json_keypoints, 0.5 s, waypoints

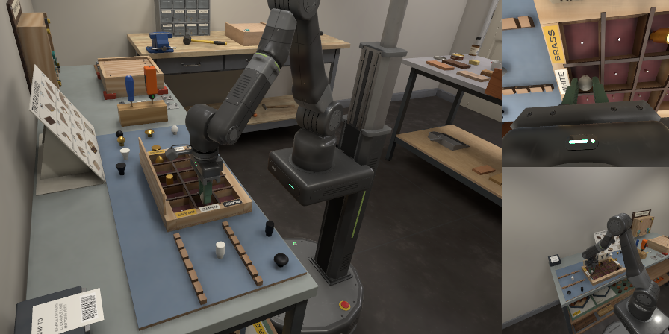R 504 116 61, 0 0 -100, -1 -100 0, 26. Base. Camera 781 896 660, -40 -75 -52, -90 44 6
{"arm": {"points": [503.7, 116.2, 180.6, 503.9, 139.2, 60.5, 503.3, 93.0, 60.6]}, "base": [0.0, 0.0, 0.000]}

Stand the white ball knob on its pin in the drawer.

{"arm": {"points": [505.9, 116.3, 171.3, 505.9, 134.1, 51.3, 505.5, 97.9, 51.4]}, "base": [0.0, 0.2, 0.000]}
